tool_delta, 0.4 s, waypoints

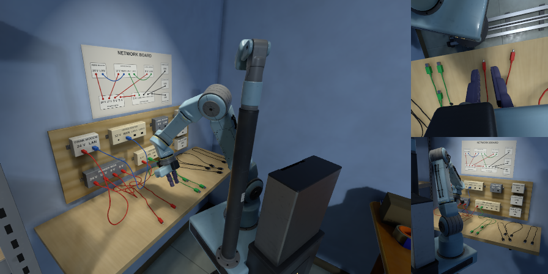R -106 494 712, 36 90 -23, -54 0 -84, 19. Base. Camera 1496, 2 36 93, 100 -6 0

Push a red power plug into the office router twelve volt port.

R430492606495499511500
